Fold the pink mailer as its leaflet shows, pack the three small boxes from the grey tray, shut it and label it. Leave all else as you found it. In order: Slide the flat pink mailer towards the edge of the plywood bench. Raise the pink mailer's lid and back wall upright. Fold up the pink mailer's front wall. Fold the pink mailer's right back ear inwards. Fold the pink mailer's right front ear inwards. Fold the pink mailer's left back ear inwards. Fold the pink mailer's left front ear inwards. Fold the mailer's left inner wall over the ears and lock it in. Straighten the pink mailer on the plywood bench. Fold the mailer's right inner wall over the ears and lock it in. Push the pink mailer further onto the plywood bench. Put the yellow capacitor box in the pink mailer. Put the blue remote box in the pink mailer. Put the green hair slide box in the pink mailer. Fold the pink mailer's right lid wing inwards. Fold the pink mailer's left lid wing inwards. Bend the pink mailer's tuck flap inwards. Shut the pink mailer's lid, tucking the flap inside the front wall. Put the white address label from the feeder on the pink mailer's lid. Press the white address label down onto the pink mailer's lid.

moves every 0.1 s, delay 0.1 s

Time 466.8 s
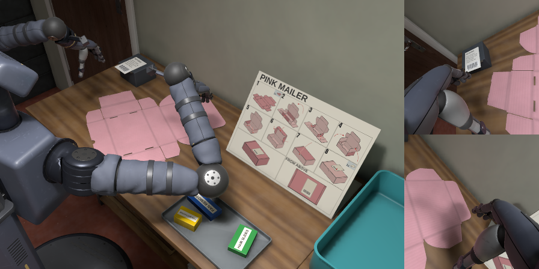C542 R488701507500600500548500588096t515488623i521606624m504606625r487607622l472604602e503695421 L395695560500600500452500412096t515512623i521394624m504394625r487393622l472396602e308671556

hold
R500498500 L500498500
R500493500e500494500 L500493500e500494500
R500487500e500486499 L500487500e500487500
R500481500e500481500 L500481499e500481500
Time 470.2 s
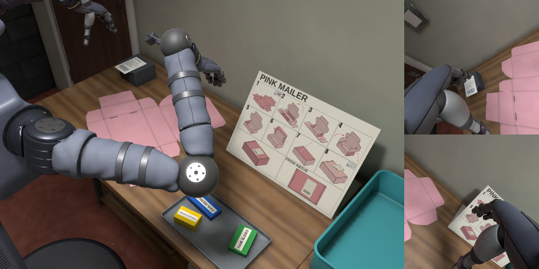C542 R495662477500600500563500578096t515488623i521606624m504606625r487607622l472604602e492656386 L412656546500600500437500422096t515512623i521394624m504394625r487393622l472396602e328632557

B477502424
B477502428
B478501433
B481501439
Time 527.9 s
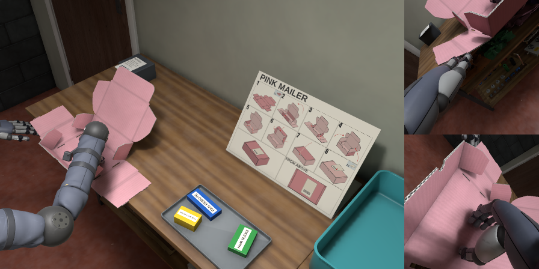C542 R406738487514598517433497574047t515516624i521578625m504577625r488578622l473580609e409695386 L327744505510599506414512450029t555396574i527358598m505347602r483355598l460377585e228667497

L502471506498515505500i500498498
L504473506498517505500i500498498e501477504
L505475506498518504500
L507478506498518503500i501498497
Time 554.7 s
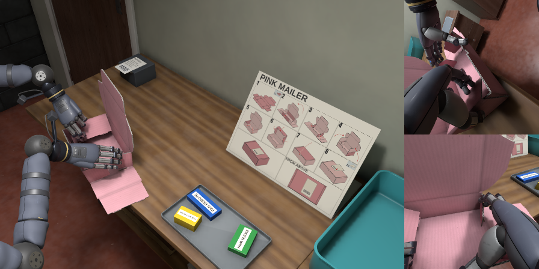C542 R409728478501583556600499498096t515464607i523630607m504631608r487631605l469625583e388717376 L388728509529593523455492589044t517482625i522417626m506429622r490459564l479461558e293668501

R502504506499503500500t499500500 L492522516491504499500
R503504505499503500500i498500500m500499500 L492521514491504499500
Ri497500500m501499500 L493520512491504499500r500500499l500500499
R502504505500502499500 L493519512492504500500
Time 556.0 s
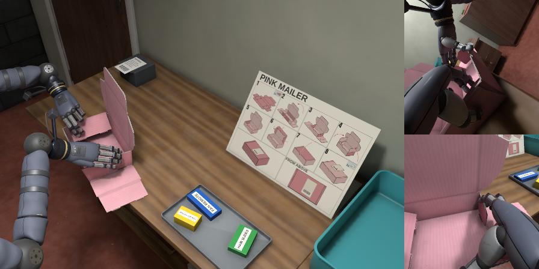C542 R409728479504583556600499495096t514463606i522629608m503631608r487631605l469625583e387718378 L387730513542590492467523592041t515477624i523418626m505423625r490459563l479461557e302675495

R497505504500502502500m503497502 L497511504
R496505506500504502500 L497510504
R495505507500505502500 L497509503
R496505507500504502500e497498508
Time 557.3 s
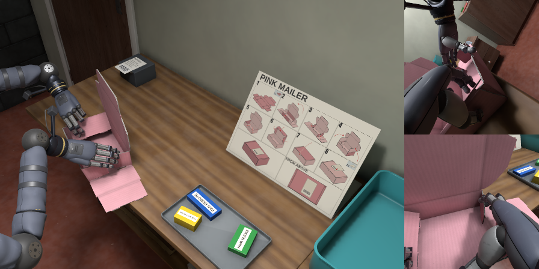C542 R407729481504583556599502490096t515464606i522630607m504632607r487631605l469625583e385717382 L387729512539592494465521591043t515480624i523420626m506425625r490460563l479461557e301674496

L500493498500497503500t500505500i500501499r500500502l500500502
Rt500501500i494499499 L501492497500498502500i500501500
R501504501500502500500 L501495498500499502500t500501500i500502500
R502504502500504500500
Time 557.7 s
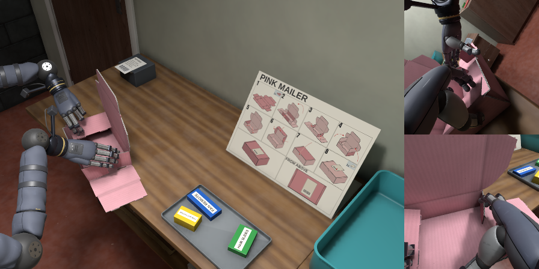C542 R407729482504583556599502489096t515463606i522630607m504631607r487631605l469625583e385717382 L387726511535593495460520590050t515486624i524420625m506421625r490460566l479461560e298673497

R502504503500504500500m503494503 Lt500499500
R502504503499503500500i494501499 Lt500498500
R502504502499503500500t500502502
R502504502500503500500t501502502m504496503
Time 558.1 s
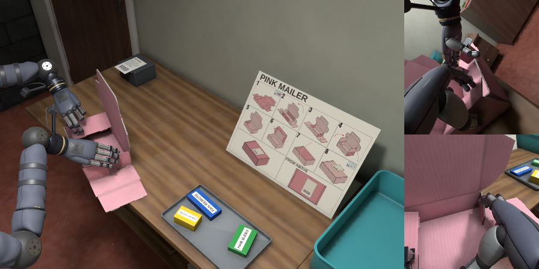C542 R407728482507583555599502485096t514463605i521628608m503629608r487631605l469625583e384717383 L387726511535594495460520590050t515487624i524421625m506421625r490460566l479461560e298673497

R502505502i494503498 Lt500497500i500501501
Ri494504498
Ri494504497m504497502
Ri494504497
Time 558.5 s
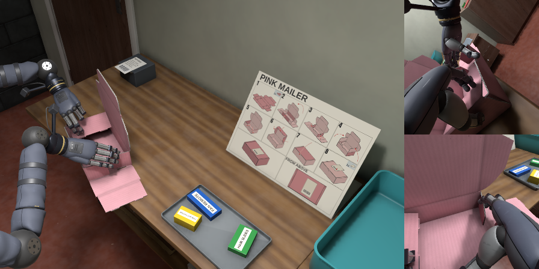C542 R408728482508583556599501484096t515464606i521628609m503629609r487631605l469625583e384717384 L387726511535594495460520590050t515486624i524421626m506421625r490460566l479461560e298673497

Ri494504496 L501502501t500499500i500502499m500504500
R503504502500501500500i494505496 L501503502502499500500m500505500
R503504502500500499500m505497501 L501505504504498500500e494497504
R503504502i493505495 L502507504508497502500i500501500m500505500
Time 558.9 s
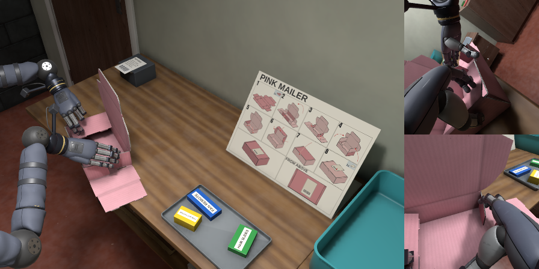C542 R408728482508583556599501484096t515463606i521628608m503629609r487631605l469625583e384717384 L387726511535594496460519590048t515486624i524422625m506424625r490460566l479461560e298673497

R503503502i493505495m505497501 L503509502511495503500m500505500
L503513501514495504500m500505500
Rt499502502 L502517502515497505500t501492499i500503500m500502499
L502515503515498507500r500500499l500500499
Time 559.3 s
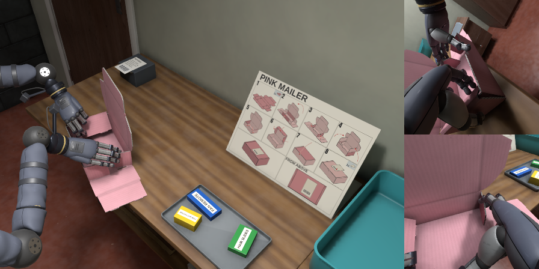C542 R408728483508583555599501485096t516463606i521629607m503630608r487631605l469625583e384716384 L388731513530594516453500588044t515485624i524423625m506430625r490460566l479461560e294671500

Ri493505496 L502511502514498507500r500500498l500500498
Rm506497502 L500506502509499504500
Rm506497503 L498503503504501502500r500500498
Rt498502501 L497500505498502499500
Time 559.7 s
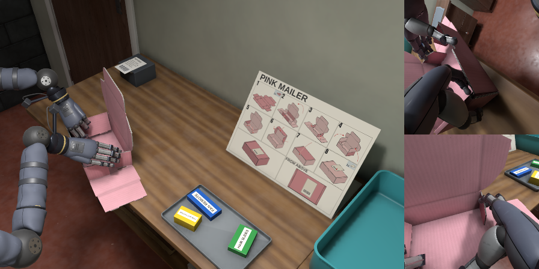C542 R408728483508583556599501485096t516464607i521630607m503631607r487631605l469625583e384716384 L388735514522592532453482586036t516478623i524425625m506429624r491460564l478461558e295669500

Ri493504495m506496503 L497498506492503497500l501500499
L497498506489504495500t500497500i500504500m500505500
Rm506495503 L497498506488505495500
L497499507489504495500t500497500
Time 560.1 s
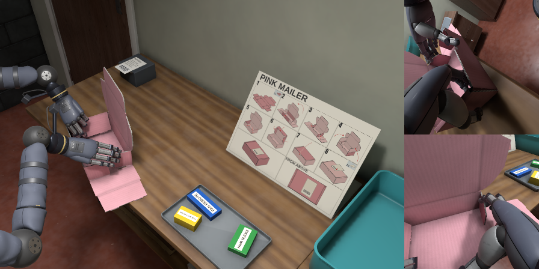C542 R408728483508583556599501484096t516464606i521630607m504631608r487631605l469625583e384716384 L387733515529594520457494590034t516476623i524426625m506430625r490459563l479461557e295671499

L497501506490503495500t500497500i500504499m500505499
Rt497501501 L498502505491502496500t500497500i500504499m500505499
L498502505492502497500t500497500i499505499m500506499
Rm506494503 L498502503493501497500t500496500i499505500m499506499
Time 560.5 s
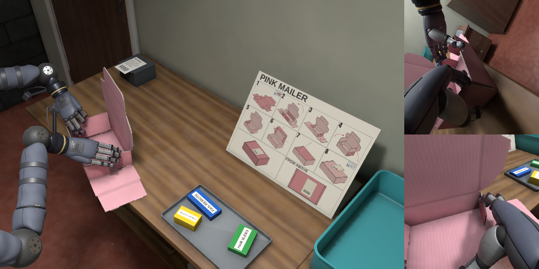C542 R408728483508583556599501484096t516464606i521630607m504631608r487631605l469625583e384716384 L386733516535593507461508592028t516473623i524428625m507432625r491459563l479461557e298674497

Ri492505496 L498502503495500498500t500495499i499505499m499507498r499500499
L498502502497500499500t500494499i500506499m500508498l500500499
Lt500494499i500506499m500508498
Lt500494498i500506499m500508497
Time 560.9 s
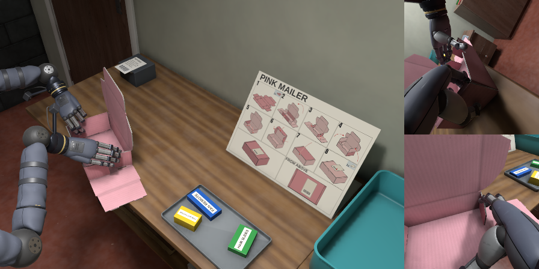C542 R408728483508583556599501484096t516464606i521630607m504631608r487631605l469625583e384716384 L386733516538592499462516591020t516468623i523432625m506435625r490459562l479461557e301675495

Rm507494503 L499502502t500494498i499506499m499508497r500500499
Lt500493498i499506499m500509497
Rt497501500m507493503 Lt500493498i499506499l500499499
Lt501492498i500505499m500508498r500500499
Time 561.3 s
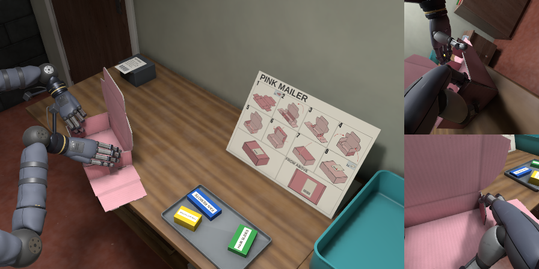C542 R408728483508583556599501484096t516464606i521630607m504631608r487631605l469625583e384716384 L386733516538592499462517591009t516463622i523438624m506439624r490459561l479461556e301675495

Lt501490497i500506499m499509497
Lt501489496i500506498m499510496
Rt497502501 Lt501488496i499507498m499510496r500500499l501500499
Ri491504495m507493503 Lt502487496i499508498m499511496
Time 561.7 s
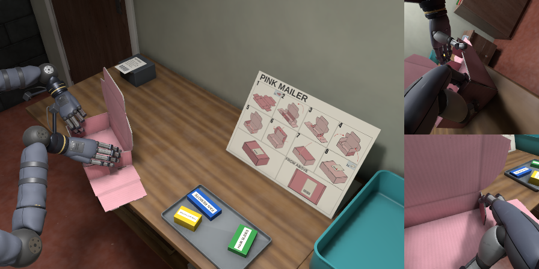C542 R408728483508583556599501484096t515463606i521630607m504631608r487631605l469625583e384716384 L386733516538592499462516591006t516461622i523440624m506441625r490459561l478460555e301675495

L500501501500500501500t502486495m499512495
L501502501502500506500t502485494i499509497m500513494r500499498l500500499
Ri491505495m507493503 L503503501505499512500t502484494i499510497m500514494l500499498
L503506501505499512500t502488496i499508498m500511495r500499498
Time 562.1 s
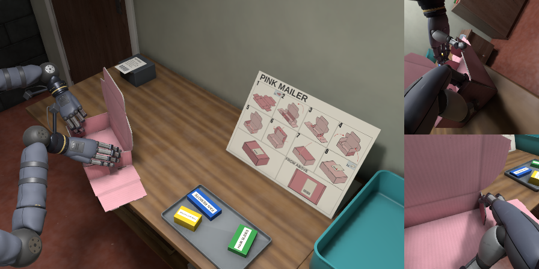C542 R408728483508583556599501484096t515463606i521629607m504631608r487631605l469625583e384716384 L386733517533594501462512591004t516460622i523441624m507442625r490458559l479460554e302674495

L502511501503499507500t501492498i499505499m499509497r500499498l500499498
L501515501t500494498i499504499m499507497r500499498
L500519502t500495499i499503499m499506498
Rm507492503 L499523502t500495498l500500499
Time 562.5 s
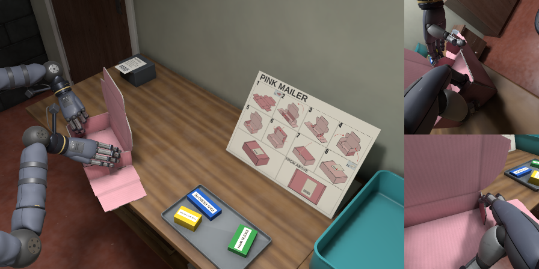C542 R408728483508583556599501484096t515464606i521630607m504631608r487631605l469625583e384716384 L386733516526596505460506591004t516462623i523442625m507443625r490457556l478458552e307672493

Rm507492504 L498526502t500495498i500501499
Rt498501501 L498526503m499504499
Lt500494498
Rt499501501 Lm500502499
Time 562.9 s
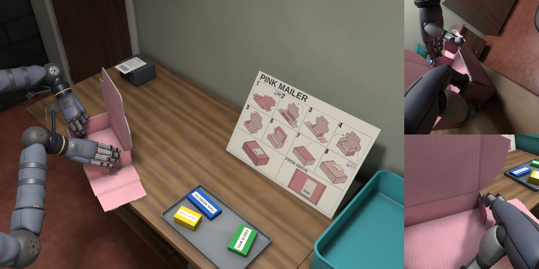C542 R408728482508583556599501485096t514464606i521630607m504631608r487631605l469625583e384716384 L387735516528596507461505592006t516465623i523443624m506445624r490457554l478458551e309672492

Lt500494499
Rm507492504
Ri490505495
Ri490506495
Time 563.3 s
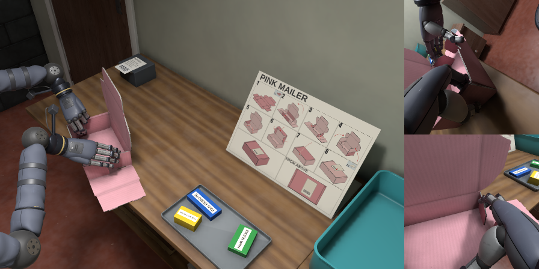C542 R408728482508583556599500485096t514464607i521629607m504630608r487631605l469625583e384717384 L388735517528596507461504592007t516466624i523443624m506446624r490457554l478458550e309672492

R503503503t500500501 Lt500495499r500500502
R503495503 L495520502t500498499m500501500r500500501
R503487502t501500500m508492503 L495516502t500501500i500499500m500499500
R500482494i490507493 L495512501t500502500i500498500m500498500r500500501
R496481482499500500500t501499499i490508492m508493502 L496508500t500504500i500496500m500497500r500500501
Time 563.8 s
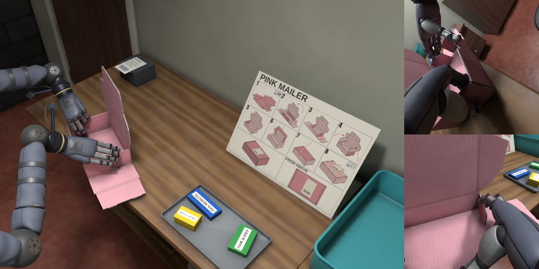C542 R408726482508583556599500485096t514464607i521628609m504630609r487631605l469625583e384716385 L387735517527596507460504592007t516467624i523443624m506445624r490457553l478458550e309672492

R494484470498499499500i490509491e507504481 L497503499t500505500i500495500m500496500
R494488463497496499500i489511490e510504474 L498498499t500511500i500487501m500485500r500502506l500501501
R498492465494492498500i490513489e514502473 L498488500t499513501i500484502m500481501r500502506l501502505
R504495472491488496500i490515487 L499477500r500502511l501501504e492486510
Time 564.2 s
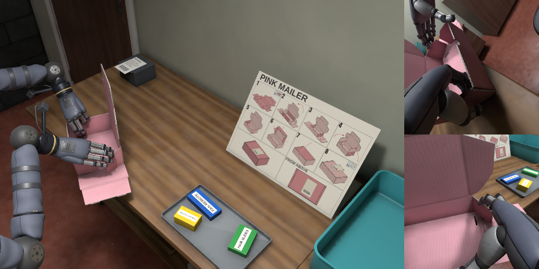C542 R405719471507584554599499489096t515463607i521624611m504632607r487631605l469625583e387718377 L387735517525597506460505592020t516473624i523436624m507439624r490457555l478459551e307672493

R506497478490486495500i490514487 L499471500t499506500m500492500r500501507l501501506
R507498480490486495500i490514487m507491504 L501470499i501498500r500500504
R507498479490486495500i490514487 L507473497499496501500i501499500r500500502l501501504
R507498479490486495500m507490504 L515478494500492501500t500501500m499501500l500500502
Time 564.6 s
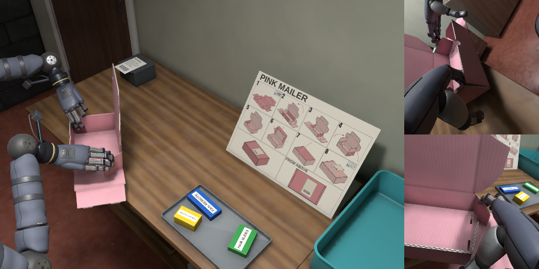C542 R407717460503590543599492509096t515463607i521627608m504631607r487631605l469625583e395716368 L387723517524597506460505591046t515483624i523422625m507420625r490459564l479460557e303666497

R508498479490486496500i490513487 L524487491500487502500m499502500
R507498480490486496500i491512488 L531498489500483502500m499503500l500500501
R507498480490485495500i495505495m503495503 L534509486501483502500m500504499
R506499481490485495500i501492507m499505499 L530518485501486502500m500502500
